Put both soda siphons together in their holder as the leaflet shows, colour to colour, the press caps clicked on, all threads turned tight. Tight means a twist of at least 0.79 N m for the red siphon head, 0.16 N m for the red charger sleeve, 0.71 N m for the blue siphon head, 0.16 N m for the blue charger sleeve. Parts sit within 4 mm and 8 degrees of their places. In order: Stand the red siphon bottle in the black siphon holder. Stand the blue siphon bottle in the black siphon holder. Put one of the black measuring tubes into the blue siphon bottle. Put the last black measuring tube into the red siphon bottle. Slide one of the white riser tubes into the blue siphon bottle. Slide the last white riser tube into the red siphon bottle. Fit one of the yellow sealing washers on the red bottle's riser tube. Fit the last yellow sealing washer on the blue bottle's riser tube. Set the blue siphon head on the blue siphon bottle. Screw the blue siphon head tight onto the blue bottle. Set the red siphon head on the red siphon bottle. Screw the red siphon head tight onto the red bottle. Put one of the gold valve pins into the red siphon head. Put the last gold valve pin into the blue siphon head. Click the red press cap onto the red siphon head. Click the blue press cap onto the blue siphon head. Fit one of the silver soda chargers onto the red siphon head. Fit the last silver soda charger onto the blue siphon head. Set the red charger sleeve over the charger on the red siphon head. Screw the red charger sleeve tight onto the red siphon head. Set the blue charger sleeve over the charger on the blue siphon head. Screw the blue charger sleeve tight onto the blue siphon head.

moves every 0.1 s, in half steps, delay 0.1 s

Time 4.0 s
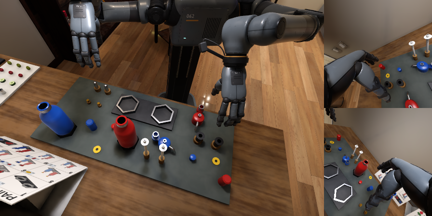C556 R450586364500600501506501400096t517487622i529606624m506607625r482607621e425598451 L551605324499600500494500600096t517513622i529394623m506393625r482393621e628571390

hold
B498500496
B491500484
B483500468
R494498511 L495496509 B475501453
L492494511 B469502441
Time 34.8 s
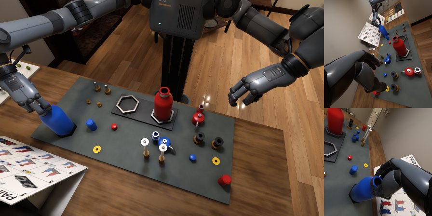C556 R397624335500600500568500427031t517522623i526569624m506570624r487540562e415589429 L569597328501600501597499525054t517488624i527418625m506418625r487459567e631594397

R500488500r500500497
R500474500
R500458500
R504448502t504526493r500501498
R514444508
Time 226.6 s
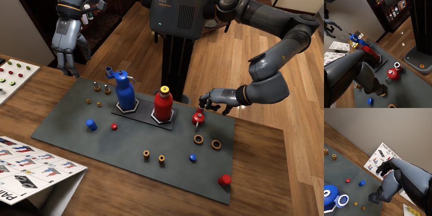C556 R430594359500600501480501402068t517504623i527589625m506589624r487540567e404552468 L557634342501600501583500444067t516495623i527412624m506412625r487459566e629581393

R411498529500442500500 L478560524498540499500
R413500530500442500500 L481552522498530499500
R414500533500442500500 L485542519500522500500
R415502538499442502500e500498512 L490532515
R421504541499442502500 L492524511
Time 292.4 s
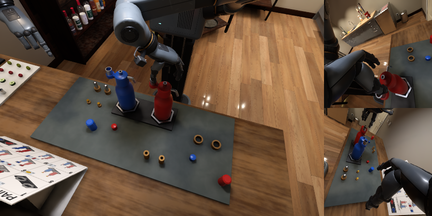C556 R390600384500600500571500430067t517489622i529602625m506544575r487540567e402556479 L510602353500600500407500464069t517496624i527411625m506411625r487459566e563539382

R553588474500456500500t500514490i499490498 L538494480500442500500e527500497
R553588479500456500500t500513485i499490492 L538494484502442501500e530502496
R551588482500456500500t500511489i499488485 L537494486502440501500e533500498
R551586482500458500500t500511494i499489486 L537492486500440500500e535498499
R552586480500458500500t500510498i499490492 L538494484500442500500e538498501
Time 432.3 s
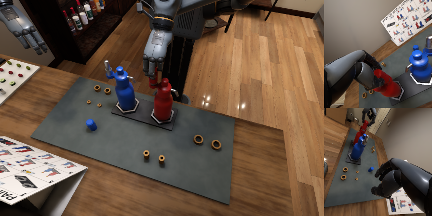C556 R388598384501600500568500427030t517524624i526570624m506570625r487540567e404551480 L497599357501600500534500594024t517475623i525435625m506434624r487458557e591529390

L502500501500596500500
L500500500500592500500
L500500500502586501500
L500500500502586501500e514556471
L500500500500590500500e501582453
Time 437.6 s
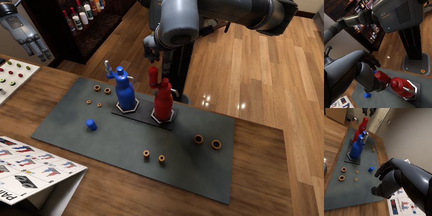C556 R393606377501600501568500426038t517520624i526574624m506574625r487540567e404551473 L509590353501600500558500419048t517485624i526421624m506421625r487460566e596558376

R554570438m500502500 L606504456502446501500e602496547
R549572440 L600504459500446500500
R549572440 L599504461499446497500
R551570441 L602504460501446498500
R551568439 L604504459500446500500
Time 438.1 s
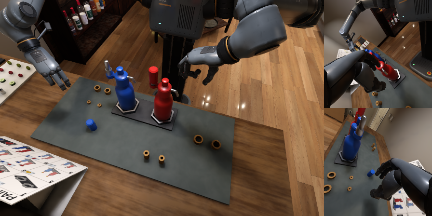C556 R408625361501600501568500427045t516516624i526577624m506577625r487540567e405553457 L538592342501600501591499458048t517485624i526421624m506421625r487460566e621557390

R551564441 L605506457500446500500
R546558445 L599506461500448500500
R540552451 L591504463500452500500
R535546457 L582504467499458497500
R530540462500500500500 L573504471501462498500
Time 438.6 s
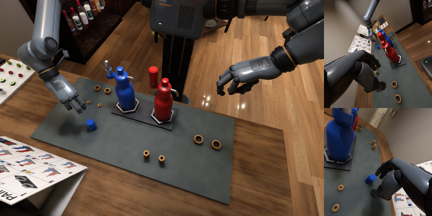C556 R420641346501600501568501427045t516516624i526577624m506577625r487540567e409559441 L564593331500600501600500506048t517485624i526421624m506421625r487460566e633557404

R528532465 L565506474500472500500
R524528472 L555512478500482500500
R519522478 L541516484498490499500
R513514484 L527518488
R507506492 L515512494
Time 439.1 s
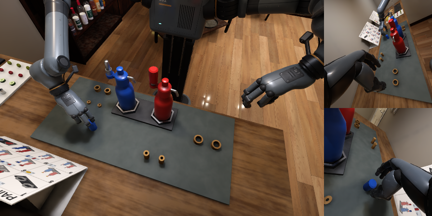C556 R426649339500600502568501427045t516516624i526577624m506577625r487540567e413564434 L578596325500600501597499525048t517485624i526421624m506421625r487460566e636557408

hold
hold
hold
hold
R499518502
R499534502
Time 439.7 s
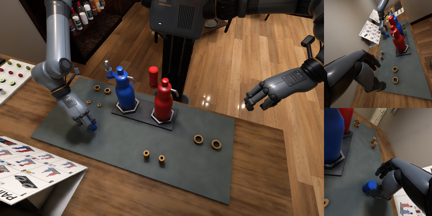C556 R427650337500600501568501427045t516516624i526577624m506577625r487540567e413564433 L580597325501600501597499525048t517485624i526421624m506421625r487460566e636558408

R499536502499502502500
R499528502
R501524503
R502516501
R502510501
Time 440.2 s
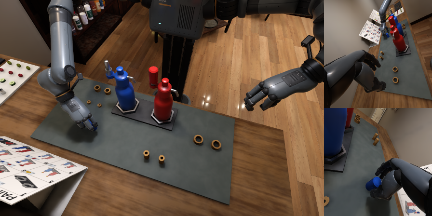C556 R427658338500600501567501426045t516516624i526577624m506577625r487540567e413568432 L580597325501600501597499525048t517485624i526421624m506421625r487460566e636558408

hold
hold
R500498500t500504500i500498500m500497500
Rt500506500i500496500m500495500
Ri500496500m500495500
Rt500505500i500496500m500495500
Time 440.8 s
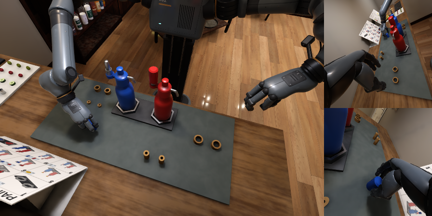C556 R427659338500600501567501426040t517519624i526575624m506575625r487540567e413569431 L580597325501600501597499525048t517485624i526421624m506421625r487460566e636558408

Rt500504500i500496500m500495500
Rt500504500i500496500m500495500
Rt500504500i500496500m500495500
Rt500499500i500496501m500497500
Rt500499500i500499501m500500499
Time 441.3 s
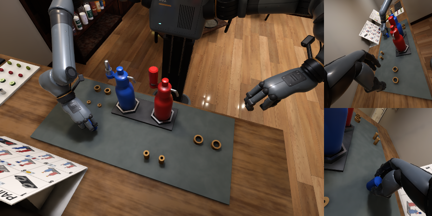C556 R427659338500600501567501426028t517524624i526569624m506568625r487540567e413569431 L580597325501600501597499525048t517485624i526421624m506421625r487460566e636558408

Rt501508498i500499499m500496498r500500499
Rt502516496i500496498m500494497r500500497
Rt502521494i499493497m500491497
Rt501518495r500500497
Ri499492498r500500497
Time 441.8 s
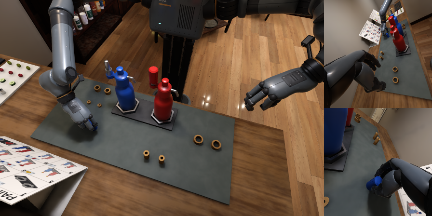C556 R427659338500600501567501426025t517527623i526569624m506567624r487540564e413569431 L580597325501600501597499525048t517485624i526421624m506421625r487460566e636558408

Rt501516496m500490497r500500497
Rt501511498i500495499m500493498r500500497
Rr500500497
R500498500
R500486500r500501498
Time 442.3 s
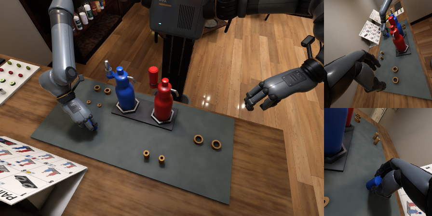C556 R427659338500600501567501426025t517526623i525568624m506567624r487540559e413569431 L580597325501600501597499525048t517485624i526421624m506421625r487460566e636558408

R500474500
R500470500
R500472500t500512497r500501499
R500482500
R499494502
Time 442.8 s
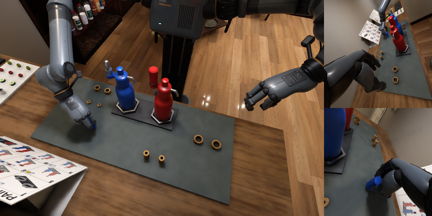C556 R427653338500600501567501426025t517526623i525568624m506567624r487542558e413566433 L580597325501600501597499525048t517485624i526421624m506421625r487460566e636558408

hold
hold
hold
R506480506498490499500
R511458513500480500500
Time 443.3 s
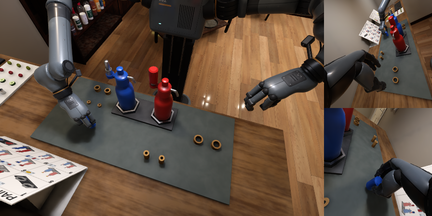C556 R427652338500600501568501427025t517526623i525568624m506567625r487542557e412566433 L580597325501600501597499525048t517485624i526421624m506421625r487460566e636558408

R514442517500472500500r500501499
R516432520500468500500t501513497i500494499e499478511
R521420525500462500500t501515496i500493499m500492497e501472510
R523410529500456500500t501517495i499492498m500491497e502474508 Le498492499
R525404530502454501500e504476505
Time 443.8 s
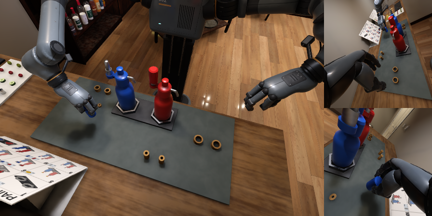C556 R432632344500600500589500454025t517526623i525568624m506567624r486543556e411560437 L580598325501600501597499525048t517485624i526421624m506421625r487460566e636557408

R525402530502452501500e509474500
R525404530500452500500e511474497
R525402530500452500500e513476493
R525402530502452501500e517476489
R525404530502452501500e521474486
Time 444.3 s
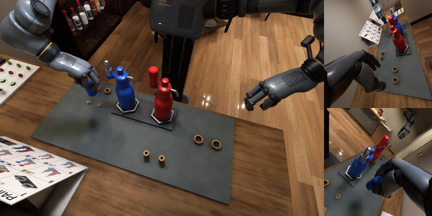C556 R438608351499600499600501492024t516527623i525568624m506567625r486543556e413554437 L580597325501600501597499525048t517485624i526421624m506421625r487460566e636557409

R525408530502454501500e522474485
R523412529500458500500e522474485
R525422530500460500500
R526434532502464501500
R530458537502468501500
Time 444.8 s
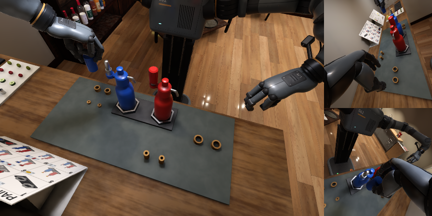C556 R444585359499600498595501532024t516527623i525568624m506567625r486543556e418547435 L580597325501600501597499525048t517485624i526421624m506421625r487460566e636557409

R533482541500474500500
R527502538501484498500t502513497i500494499m500492498
R522514530t502515496i500493498m500491497e488496521
R517520523t502513497m500492498
R512516516t502511497i500494498m500493497
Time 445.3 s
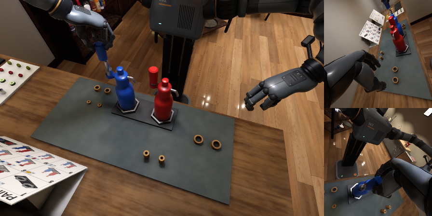C556 R452583368500600498588501547024t516527623i525568624m506567625r486543556e417545438 L580597325501600501597499525048t517485624i526421624m506421625r487460566e636557409

R505510507i500495499m500494498
R502502501
hold
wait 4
Rt500511498
hold
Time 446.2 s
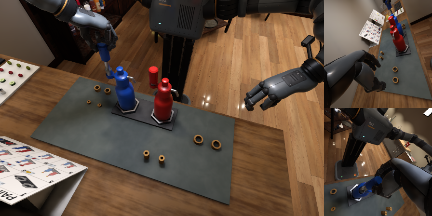C556 R453585370500600499588500547025t517527623i526569624m506567625r486543556e416546440 L580597325501600501597499525048t517485624i526421624m506421625r487460566e636557409

hold
R500510500
R498520499502500501500
R499530497503500504500
R504536497502500505500
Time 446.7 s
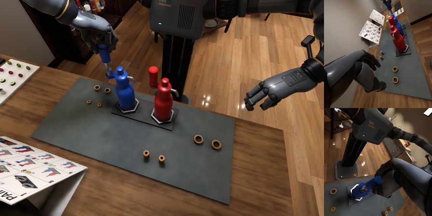C556 R453587370500600499588500547025t516526623i525568624m506567625r486543556e415546440 L580597325501600501597499525048t517485624i526421624m506421625r487460566e636557409

R507534499500500509500
R509528500500500512500
R509520500500500512500e507492495
R507516499501500510500
R507512499501500510500t501512497i500494499m500493498
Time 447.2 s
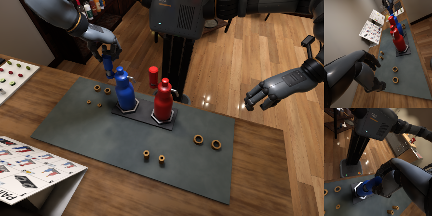C556 R454595369492600500588507547025t516526623i525568624m506567625r486543556e416547438 L580597325501600501597499525048t517485624i526421624m506421625r487460566e636557409

R504508500501500507500t501511497i500495499m500494498
R497504501
R490502501
R489500503500500496500
R492500502499500490500
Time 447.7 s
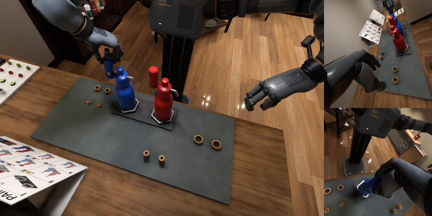C556 R454597369487599501588511547025t516526623i525568624m506567625r486543556e416547438 L580597325501600501597499525048t517485624i526421624m506421625r487460566e636557409

R493502501499500486500
R495504502499502486500
R496504500498500487500
R497504501499500490500
hold
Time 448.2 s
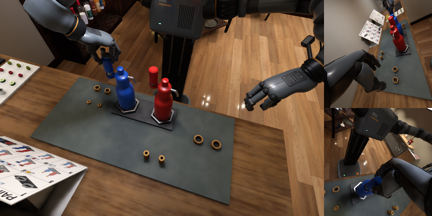C556 R453598369498600500589502546025t517526623i525568624m506566624r486543556e414549440 L580597325501600501597499525048t517485624i526421624m506421625r487460566e636557409

Rt501514497i500494499m500494498
Rt501516496m500493497
R502502501t501517495i500493498m500492497
R500502500500502500500t502521494i499491498m500491497
R500502500500518500500t502524492i499490497m500489496
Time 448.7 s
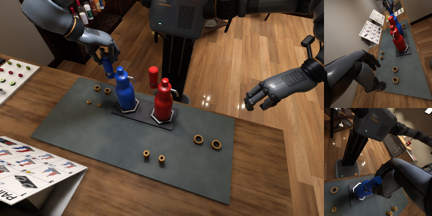C556 R452598370500600500589500546024t516526623i525568624m506566624r486543556e414550440 L580597325501600501597499525048t517485624i526421624m506421625r487460566e636557408

R502502501500538500500t503524492i499489497
R502502501500560500500t503524492e479490550
R500502500500578500500
R500502500500592500500
R500502500500598500500e481486585
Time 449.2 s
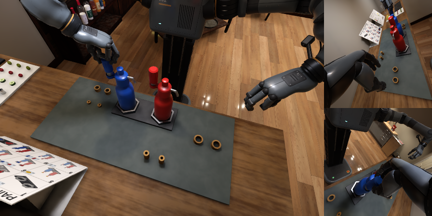C556 R452598370499600500600501506024t516527623i525567624m506566624r486543556e409548450 L580597325501600501597499525048t517485624i526421624m506421625r487460566e636557409

R500502500498600499500
R501502498497600501500
R501502498500596500500
R500502500500590500500
R498502499498588499500
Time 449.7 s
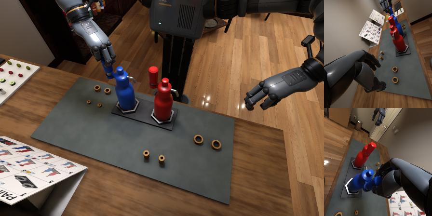C556 R452598370499600501558502419024t516527623i525567624m506566624r486543556e406547472 L580597325501600501597499525048t517485624i526421624m506421625r487460566e636557408

R500502500499588502500e503494511
R500502500499592502500
R501502498499598502500
R499502497500600500500e520468447
R498502499500600500500
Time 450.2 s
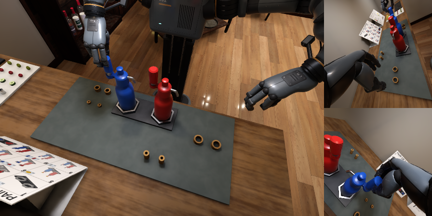C556 R453598370500600502476502403024t516527623i525567624m506566624r486543556e408543468 L580597325501600501597499525048t517485624i526421624m506421625r487460566e636557409

R498502499501602503500
R498502499501602503500e551456414
R500502500502602501500
R500502500504602502500
R500502500504596502500e560478428
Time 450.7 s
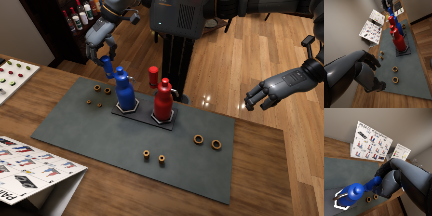C556 R453598370501600501407501463024t516527623i525567624m506566624r486543556e420533447 L581597325501600501597499525048t517485624i526421624m506421625r487460566e636557409

R499502502502586501500e560474444
R501502503502572501500e564466462
R501502503502558501500e563464473
R502502501502538501500e547474485
hold
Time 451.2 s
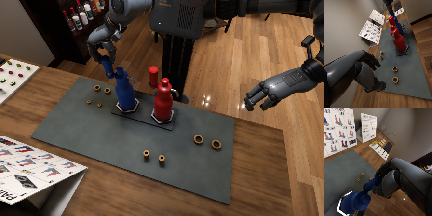C556 R452598370500600501404500527024t516527623i525567624m506566624r486543556e433526438 L580597325501600501597499525048t517485624i526421624m506421625r487460566e636557409

hold
R499502502501500498500
hold
Rt502512497i500494498m500494498
Rt500501500i500500501m500499500
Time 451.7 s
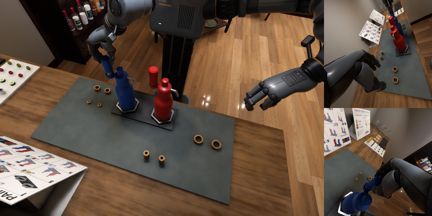C556 R452598370501600501406500534024t516527623i525568624m506567624r486543556e436525438 L580597325501600501597499525048t517485624i526421624m506421625r487460566e636557409

Rt500499500i500501500m500501500
Rt500499500i500501500m500502500
Rt500498500i500502500m500502500
Rt500498500i500502500m500503500
Rt500491500i501509500m500509500r500498504
R500500500t500490500i501510500m500509500r500497506
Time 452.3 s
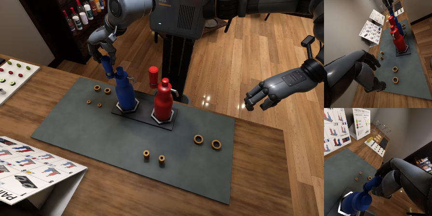C556 R452599370501600502406500534030t516524623i526571625m506570624r486543556e436525437 L580597325501600501597499525048t517485624i526421624m506421625r487460566e636557409

Rt501492500i501507500m500507500r500497507
Ri500502500r500499506
Rr500500504
hold
R500500500500488500500r500500501
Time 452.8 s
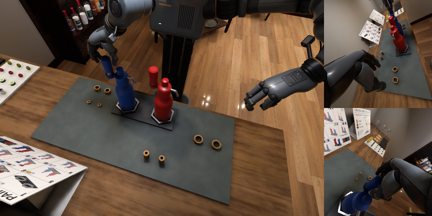C556 R452599370501600502406500534048t517514623i527580624m506579625r487540565e436525437 L580597325501600501597499525048t517485624i526421624m506421625r487460566e636557409

R500500500500466500500r500500501
R499498502500440500500
R499498502500416500500e455502553
R497500501500402500500
R496500503500396500500
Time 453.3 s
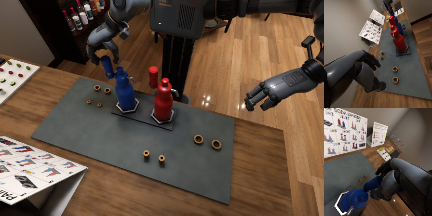C556 R452599369500600503402500482049t517514623i527579624m506579625r487540566e426526448 L580597325501600501597499525048t517485624i526421624m506421625r487460566e636557409

R499500502498394499500e430538582
R500500500498394499500
R500500500498394499500
R497502501500394500500
R497500501500398500500e471540562
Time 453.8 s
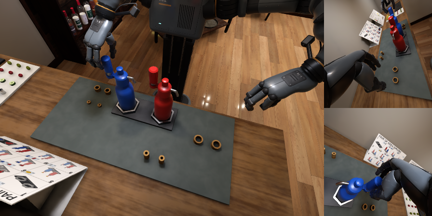C556 R453599370499600502453501412049t517514623i527579624m506579625r487540567e412536465 L580597325501600501597499525048t517485624i526421624m506421625r487460566e636557409

R498500499499404497500
R501498498499410497500
R499498497501414498500
R498500499501416498500
R498500499501412498500e492520464
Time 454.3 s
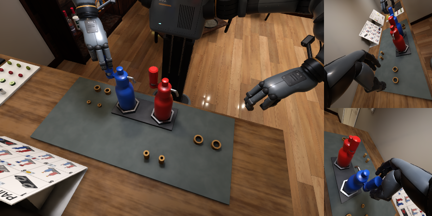C556 R452599370497600501539502408049t517514623i527579624m506579625r487540567e407543473 L580597325501600501597499525048t517485624i526421624m506421625r487460566e636557409

R501500498501404498500
R501500498501398498500
R503498499501394498500
R503500499504398497500
R503500499503408499500
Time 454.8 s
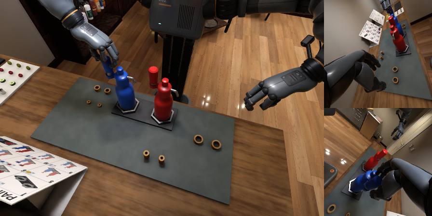C556 R452599370498600498597501474049t517514623i527579624m506579625r487540567e407547459 L580597325501600501597499525048t517485624i526421624m506421625r487460566e636557409

R502500501503424499500
R502500501503440499500
R502500501503460499500
R501500503502482501500
hold
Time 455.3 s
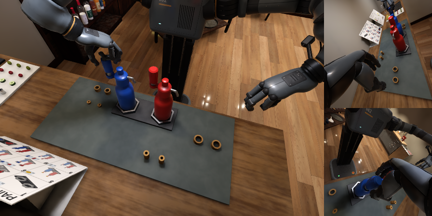C556 R453599369500600499592500538049t517514623i527579624m506579625r487540567e412550442 L580597325501600501597499525048t517485624i526421624m506421625r487460566e636557409

hold
hold
Rt500505500i500495500m500495500
hold
Rt500505500i500495500m500495500
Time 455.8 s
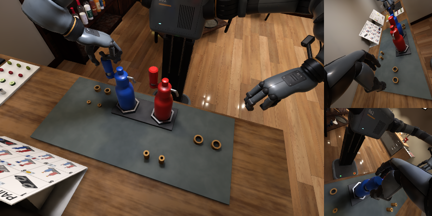C556 R453599370500600499592500540042t517517623i526576625m506575625r487540567e412551442 L580597325501600501597499525048t517485624i526421624m506421625r487460566e636557409

Rt500504500i500495500m500495500
Rt500503500i500495500m500495500
Rt500503500i500496500m500495500
Rt500503500i500496500m500495500
Rt500504500i500496500m500495500
